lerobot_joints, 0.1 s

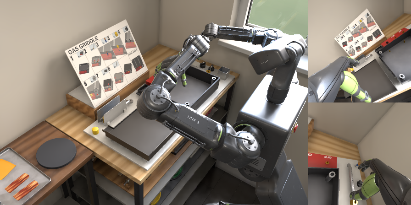R joints 106 66 -103 92 59 -74 66, 560 -452 1039, 4 -7 -100, 81 -58 7, 74, tips 15 3 125, 24 91 126, 6 92 126, -10 40 67, -21 39 60. L joints 115 22 -79 109 82 -99 85, 427 17 1186, 0 0 -100, -100 0 0, 96, tips 15 12 123, 21 -106 124, 4 -106 125, -13 -107 122, -28 -104 102. Torso joints 429. Base. Camera -95 925 1929, 43 -64 -64, -82 -57 2
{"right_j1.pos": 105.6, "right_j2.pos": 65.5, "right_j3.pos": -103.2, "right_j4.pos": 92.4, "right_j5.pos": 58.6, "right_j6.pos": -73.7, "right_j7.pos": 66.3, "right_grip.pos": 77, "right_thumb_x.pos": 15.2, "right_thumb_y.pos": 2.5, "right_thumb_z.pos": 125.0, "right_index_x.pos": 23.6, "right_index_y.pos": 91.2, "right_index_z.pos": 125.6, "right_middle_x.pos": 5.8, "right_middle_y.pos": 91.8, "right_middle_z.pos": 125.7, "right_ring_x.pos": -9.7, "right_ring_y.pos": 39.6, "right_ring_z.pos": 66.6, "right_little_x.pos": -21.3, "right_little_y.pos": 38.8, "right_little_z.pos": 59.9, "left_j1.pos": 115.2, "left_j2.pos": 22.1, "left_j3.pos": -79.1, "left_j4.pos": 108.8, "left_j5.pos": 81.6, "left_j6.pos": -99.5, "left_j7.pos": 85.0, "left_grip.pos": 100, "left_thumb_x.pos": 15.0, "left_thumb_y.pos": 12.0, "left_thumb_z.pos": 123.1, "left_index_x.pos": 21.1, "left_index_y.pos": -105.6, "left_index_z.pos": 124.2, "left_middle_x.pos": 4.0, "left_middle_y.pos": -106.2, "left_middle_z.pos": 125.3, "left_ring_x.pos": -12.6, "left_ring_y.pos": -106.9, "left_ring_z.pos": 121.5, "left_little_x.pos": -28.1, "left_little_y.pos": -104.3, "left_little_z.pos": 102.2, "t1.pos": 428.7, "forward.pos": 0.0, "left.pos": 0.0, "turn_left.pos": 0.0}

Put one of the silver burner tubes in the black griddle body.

{"right_j1.pos": 104.0, "right_j2.pos": 61.1, "right_j3.pos": -106.5, "right_j4.pos": 89.3, "right_j5.pos": 53.8, "right_j6.pos": -80.2, "right_j7.pos": 82.8, "right_grip.pos": 60, "right_thumb_x.pos": 15.2, "right_thumb_y.pos": 11.2, "right_thumb_z.pos": 125.0, "right_index_x.pos": 23.6, "right_index_y.pos": 80.7, "right_index_z.pos": 125.6, "right_middle_x.pos": 6.4, "right_middle_y.pos": 81.9, "right_middle_z.pos": 125.7, "right_ring_x.pos": -9.8, "right_ring_y.pos": 39.7, "right_ring_z.pos": 66.4, "right_little_x.pos": -21.1, "right_little_y.pos": 38.8, "right_little_z.pos": 59.9, "left_j1.pos": 115.2, "left_j2.pos": 22.1, "left_j3.pos": -79.1, "left_j4.pos": 108.8, "left_j5.pos": 81.7, "left_j6.pos": -99.5, "left_j7.pos": 85.0, "left_grip.pos": 100, "left_thumb_x.pos": 15.0, "left_thumb_y.pos": 12.0, "left_thumb_z.pos": 123.1, "left_index_x.pos": 21.1, "left_index_y.pos": -105.6, "left_index_z.pos": 124.2, "left_middle_x.pos": 4.0, "left_middle_y.pos": -106.2, "left_middle_z.pos": 125.3, "left_ring_x.pos": -12.6, "left_ring_y.pos": -106.9, "left_ring_z.pos": 121.5, "left_little_x.pos": -28.2, "left_little_y.pos": -104.4, "left_little_z.pos": 102.2, "t1.pos": 428.6, "forward.pos": 0.0, "left.pos": 0.0, "turn_left.pos": 0.0}
